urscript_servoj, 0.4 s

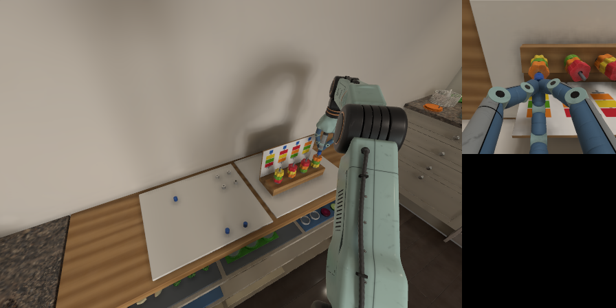R joints 46 47 51 4 78 -106, 451 -468 166, 0 1 -100, 51 86 0, 0, tips 0 -7 147, 6 3 147, -5 3 147. Torso joints 308. Base. Head -27 39. Camera 46 171 662, 69 -35 -63, -45 -89 0
servoj([0.8086, 0.8240, 0.8923, 0.0699, 1.3676, -1.8571])
rq_move(255)
set_thumb([0.000, -0.007, 0.147])
set_index([0.006, 0.003, 0.147])
set_middle([-0.005, 0.003, 0.147])
set_torso([0.308])
set_base([0.000, 0.000, 0.0000])
set_head([-0.4715, 0.6877])

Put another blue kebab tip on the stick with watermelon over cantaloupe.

servoj([0.7638, 0.6428, 1.1435, 0.0680, 1.2941, -1.8169])
rq_move(210)
set_thumb([0.000, -0.022, 0.146])
set_index([0.019, 0.010, 0.146])
set_middle([-0.019, 0.011, 0.147])
set_base([0.000, 0.000, 0.0001])
